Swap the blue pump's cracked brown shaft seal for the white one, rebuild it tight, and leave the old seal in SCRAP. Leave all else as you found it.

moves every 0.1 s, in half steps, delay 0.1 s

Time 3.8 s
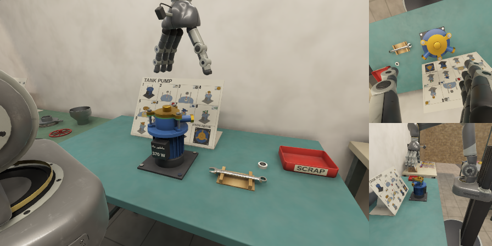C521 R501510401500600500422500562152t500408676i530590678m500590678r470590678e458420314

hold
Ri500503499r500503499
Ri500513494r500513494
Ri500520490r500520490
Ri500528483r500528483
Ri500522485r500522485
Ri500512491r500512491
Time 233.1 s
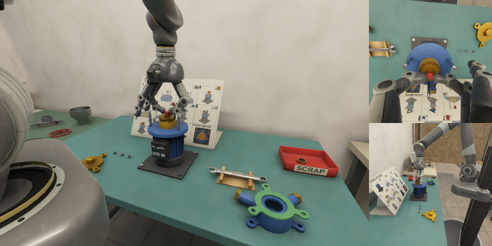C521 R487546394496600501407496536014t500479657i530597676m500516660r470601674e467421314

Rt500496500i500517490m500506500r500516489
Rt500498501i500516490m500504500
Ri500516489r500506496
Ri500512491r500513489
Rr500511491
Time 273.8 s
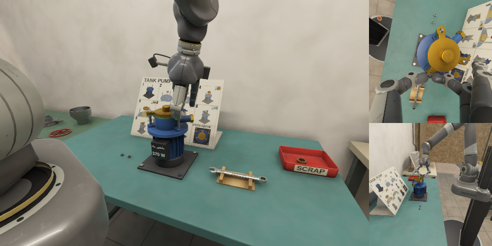C521 R498542383482597519535488593006t500483658i530604672m500512659r470596676e467419302

R503502500483594517500
R503504500482594519500
R503504500482596519500r500498500
R501504498482596519500
R501504498483594520500
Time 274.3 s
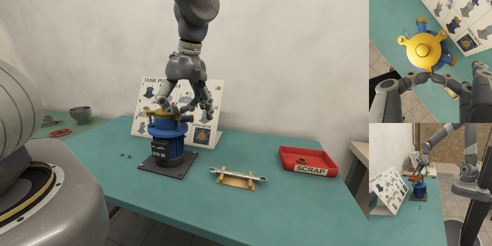C521 R498542383482597519596512527005t500483658i530605672m500511659r470594676e465419303

R500504500483594520500
R500504500483596517500m500494498
R500504500481596516500
R500504500482592519500
R500504500483592520500
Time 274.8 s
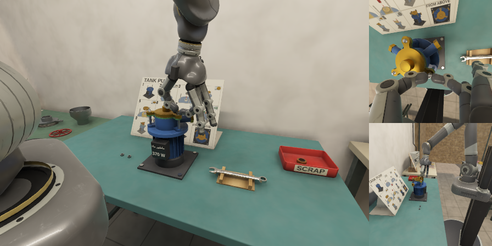C521 R498542382482597519574526438005t500483659i530605672m500511659r470594676e463419304

R499502502483590517500
R500502503483590517500
R502504501486570512500t500508495
R502504501494532505500
hold
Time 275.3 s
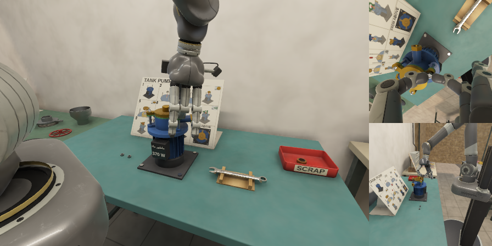C521 R498542383482597519514522403006t500483658i530605672m500513660r470594676e462419305

hold
Rt500505497m500494498e510502497
Rt500502499m500498499
Rt500499500m500501500
R502504501500494500500t500498500m500502500
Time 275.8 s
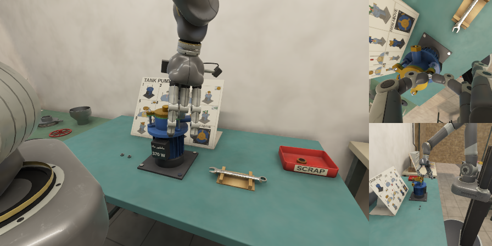C521 R498542383482597519514522403006t500483658i530605672m500513660r470594676e463419304

R503502500503476495500t500496500m500503500
R501502498509454491500
R500500500514432488500i500502498m500502500r500504498
R499500502516416484500t500499500i500509494r500513494
R502500501517408483500t500501500i500512492m500501500r500520489
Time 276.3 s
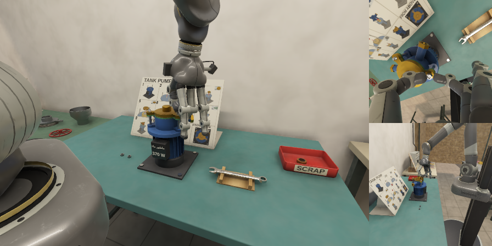C521 R498543383482597519554526420013t500480658i530605672m500516660r470596675e463419304

R502500501517408483500i500513490
R500500500517408483500i500509493r500515490
R500500500515406481500r500511492
R500500500518406481500i500505496
R500500500518406481500i500504496e510502492
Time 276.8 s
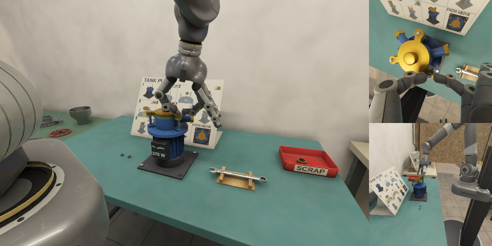C521 R498543383482597519598518499013t500481658i530620662m500517660r470620661e465419304

R500500500517404483500
R502502501517404483500i500503497
R499502502518406481500i500505496
R498500499518406481500i500505496
R500500500517406483500
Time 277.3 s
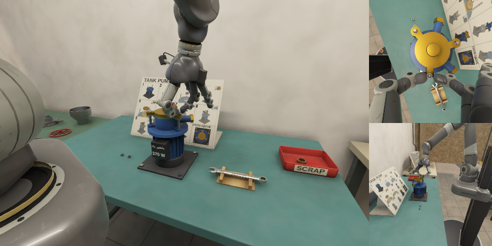C521 R498543383482597519559495580012t500481658i530621660m500517660r470622659e467419302

R500500503517406483500
R499500502518404481500
R498500499518404481500
R498500499515406481500e516504487
R500500500515406481500i500501499r500502499
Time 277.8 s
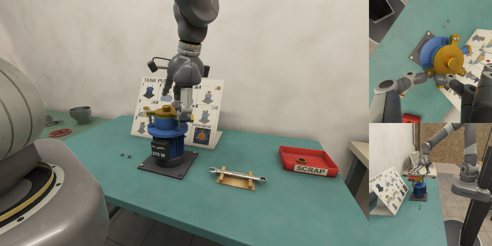C521 R498543383482597519460476588012t500481658i530623659m500517660r470622659e470420299

R501500498518406481500
R498500499518406481500i500502498r500501499
R498500499517406483500
R498500499517406483500i500503497r500502498e537510475
R501500498517406483500r500504496
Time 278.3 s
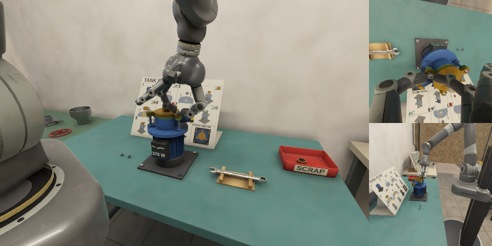C521 R497543383482597519403479515012t500481658i530622659m500517660r470621660e477422294

R501500498518404481500r500504496
R501500498518404481500i500504496
R501500498517410483500r500504496
R500500500511440488500
R500500500503478495500
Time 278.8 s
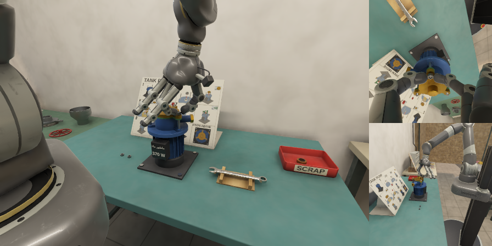C521 R498543383482597519423498437012t500481658i530622659m500517660r470622660e490427286

hold
hold
Rt500502500i500503498m500498500r500503497
Rt500505500m500495500e510506497
hold
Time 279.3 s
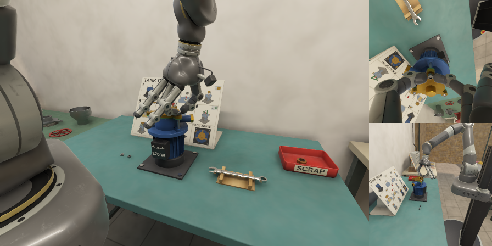C521 R498543383482597519423499436011t500482658i530623658m500516660r470621660e490427286

R500500500499504502500t500504500m500501500e515508493
R499500502497522505500t500501499i500499501m500497498r500503497e519510491
R499500502491546509500t500501498i500495505m500495497r500501499e503502500
R498502499486570512500i500493506r500499501
R499502502484586516500t500502499i500493506m500494498r500498501
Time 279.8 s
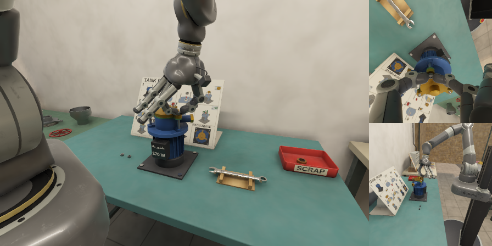C521 R498543383482597519407490466007t500484657i530621661m500514660r470619662e490427286

R500500503483594517500r500499501
R500500503482596519500t500503499i500495504m500494498r500498501e445474537
R500500503483594520500m500493497r500494504
R500502503485594519500t500504498i500496503m500492496
R502502501483594517500t500505497i500496503m500492496r500492505
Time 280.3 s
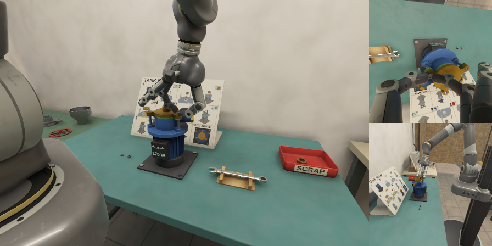C521 R497543383482596519421474556006t500484658i530614666m500514660r470613666e476421295

R502500501482594519500i500496503r500492505
R503502502482594519500t500505497i500496503m500491495r500492505
R504502501482594519500t500506497r500492505
R503500500483596517500m500491496r500492505
R503502500483596517500r500493504
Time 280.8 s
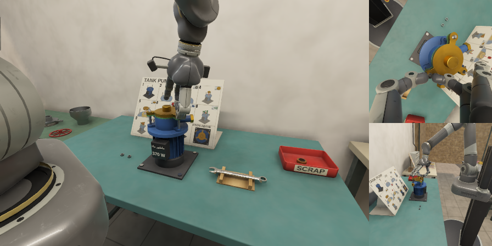C521 R498543383482597519503481598006t500483658i530609670m500513659r470602673e469420300

R503502500482594519500
R503502500482594519500m500493497
R503502500482594519500t500504497i500501499m500497499r500500499
R500502500482594519500i500504497m500497500r500505497
R500500500483596520500i500506496r500509495
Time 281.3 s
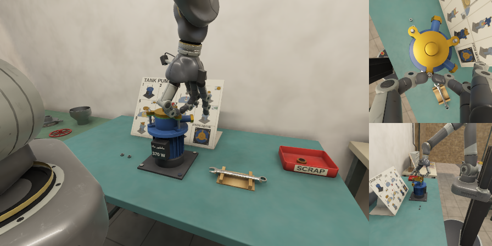C521 R498543383482597519582504556007t500482659i530608671m500513659r470598674e466419302

R502500501483596520500
R502502501482594519500
R502502501482594519500t500506496i500501499m500495498r500500499
R500502503483596517500t500507496i500499501r500498501
R502502501483594517500i500497502m500494497r500496502
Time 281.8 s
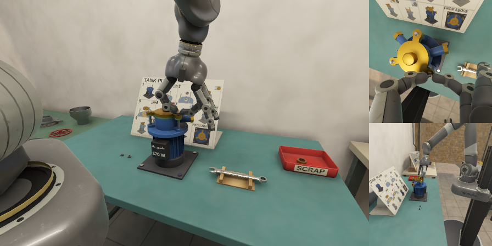C521 R498543383482597519594523475007t500482659i530613666m500513660r470605671e465419303

R502502501482592519500t500508496i500495503m500493497r500495503
R502502501482592519500r500494503
R502502501483592517500i500494503r500494503
R502502501484588516500i500493504m500492496r500495502
R501502498488558511500t500507496i500492504
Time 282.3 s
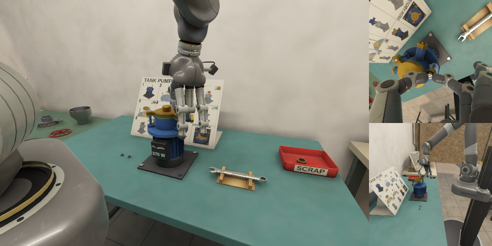C521 R498543383482597519525523406006t500484658i530605671m500513660r470597675e463419305

R501502498495520504500i500492504r500498501
hold
Ri500495502r500499501
Rt500505497m500493496
Rt500502499i500500501m500497499
Rt500499500i500503499m500501500r500500499
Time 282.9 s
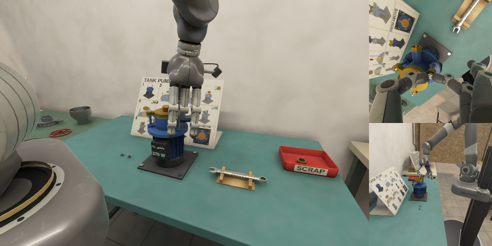C521 R498543383482597519515522404006t500484658i530597676m500513661r470595676e463419305

Rt500498500m500502500
Rt500497500m500504500
R501502498504480498500m500503500r500501500
R500502500507458493500t500498500
R500500500511438488500e509502494
R502500501516418484500
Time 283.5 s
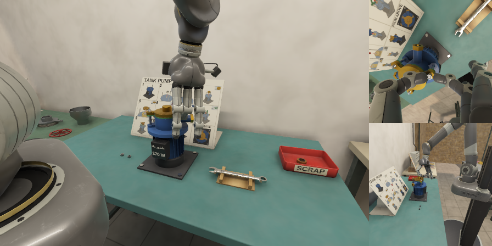C521 R498543383482597519531524408012t500481658i530599675m500516660r470596675e463419305

R503500500517410483500t500501500i500511494m500501500r500512494
R500500500517410483500i500516490r500517491
R499500502517408483500i500516490r500517490
R500500500517406483500i500511492r500513492
R500500500517406483500
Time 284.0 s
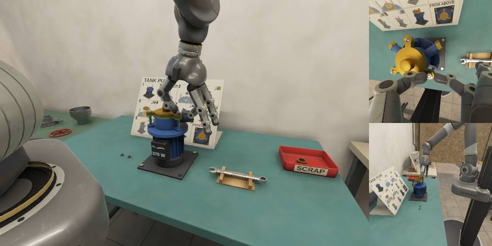C521 R498543383482597519592523468013t500481658i530612667m500517660r470610668e465419303

R500500500518406481500
R500500500518404481500r500501499
R502502501517404483500r500499500e516502491
R500502503517406483500r500500499
R500500500518406481500t500500501r500500499
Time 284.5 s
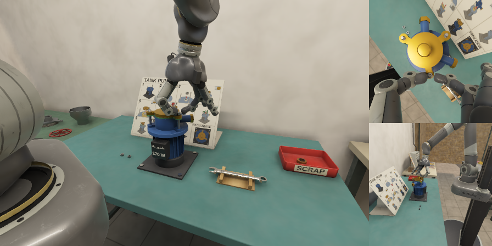C521 R498543383482597519576502565013t500481658i530618662m500517660r470615665e467419302

R497500500518406481500r500499500
R499500502517404483500
R502500501517404483500r500501499e520502489
R500500500518406481500r500504497
R498502499518406481500r500507495
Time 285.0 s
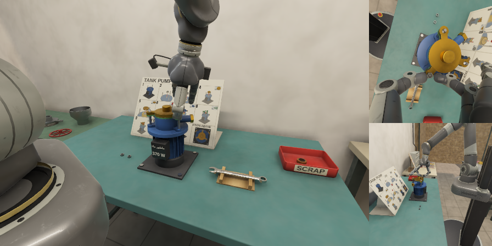C521 R498543383482597519501481598013t500481658i530618662m500517660r470607671e470420300

R498502499517406480500e523506484
R500502500517406483500t500499500
R500500500517406483500r500506496
R500500500518404481500r500501499
R498500499518404481500r500501498
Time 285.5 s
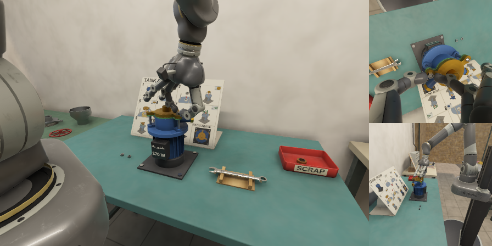C521 R498543383482597519420475554013t500481658i530618662m500517660r470612668e476421295

R500500497517406483500i500502498r500505495
R501500498517406483500i500504497r500511492
R500500500518406481500i500505496r500511492
R500502500518406481500i500504497r500507494
R500500500512432486500i500502498
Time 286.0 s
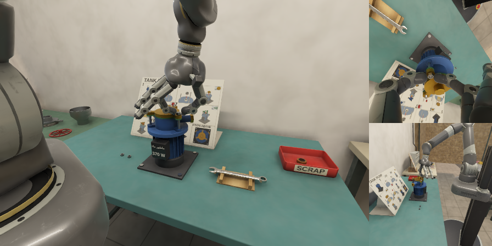C521 R497543383482596519412493454013t500480658i530622659m500517660r470623659e492428285

R503500500503472495500r500501499
R500500500i500501499r500503497
Rr500503497
Rt500501500m500499500r500504496
Rt500505500m500495500
